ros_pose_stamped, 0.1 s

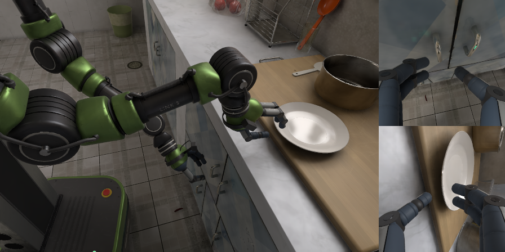R 737 -43 488, 80 16 -58, 57 12 82, 31, tips 0 -25 145, 12 23 146, -12 23 146. L 574 10 230, 71 4 -70, -3 -100 -9, 39, tips 0 29 145, 12 -27 146, -12 -27 146. Camera 489 -463 924, 6 70 -71, 100 -5 3
right_pose: {position: {x: 0.7367, y: -0.0434, z: 0.4879}, orientation: {x: 0.562, y: 0.688, z: 0.356, w: 0.290}}
right_gripper: {position: 0.0310}
right_thumb: {thumb_x: 0.0000, thumb_y: -0.0246, thumb_z: 0.1453}
right_index: {index_x: 0.0115, index_y: 0.0235, index_z: 0.1464}
right_middle: {middle_x: -0.0115, middle_y: 0.0235, middle_z: 0.1464}
left_pose: {position: {x: 0.5739, y: 0.0100, z: 0.2298}, orientation: {x: -0.922, y: 0.029, z: -0.383, w: 0.036}}
left_gripper: {position: 0.0390}
left_thumb: {thumb_x: 0.0000, thumb_y: 0.0287, thumb_z: 0.1453}
left_index: {index_x: 0.0115, index_y: -0.0274, index_z: 0.1465}
left_middle: {middle_x: -0.0115, middle_y: -0.0274, middle_z: 0.1465}

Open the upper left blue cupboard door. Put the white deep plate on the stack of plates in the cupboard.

right_pose: {position: {x: 0.7651, y: -0.0370, z: 0.4735}, orientation: {x: 0.565, y: 0.693, z: 0.348, w: 0.283}}
right_gripper: {position: 0.0313}
right_thumb: {thumb_x: 0.0000, thumb_y: -0.0243, thumb_z: 0.1452}
right_index: {index_x: 0.0115, index_y: 0.0238, index_z: 0.1461}
right_middle: {middle_x: -0.0115, middle_y: 0.0238, middle_z: 0.1462}
left_pose: {position: {x: 0.5959, y: 0.0154, z: 0.2095}, orientation: {x: -0.922, y: 0.028, z: -0.384, w: 0.034}}
left_gripper: {position: 0.0300}
left_thumb: {thumb_x: 0.0000, thumb_y: 0.0237, thumb_z: 0.1453}
left_index: {index_x: 0.0115, index_y: -0.0224, index_z: 0.1465}
left_middle: {middle_x: -0.0115, middle_y: -0.0224, middle_z: 0.1465}
